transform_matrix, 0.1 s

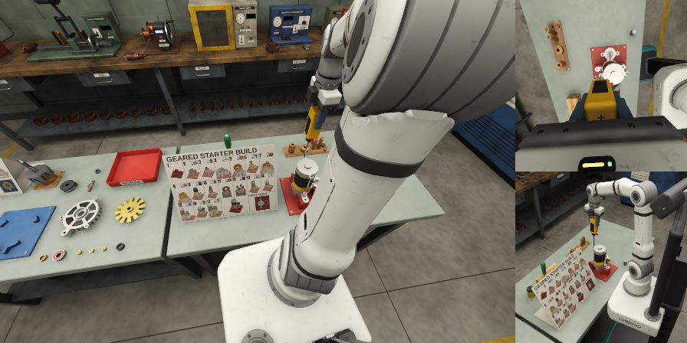R 430 -179 390, 0 0 -100, -99 10 0, 42. Base. Head -15 53. Camera -6 131 782, 58 -16 -80, -26 -97 0
matrix: -0.105 -0.994 0.000 0.430 -0.994 0.105 0.002 -0.179 -0.002 0.000 -1.000 0.390; gripper: 0.042
base: 0.000 0.000 0.000
head: -0.261 0.926

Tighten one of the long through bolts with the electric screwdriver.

matrix: -0.106 -0.994 0.001 0.431 -0.994 0.106 0.001 -0.179 -0.002 -0.001 -1.000 0.384; gripper: 0.032
head: -0.259 0.925
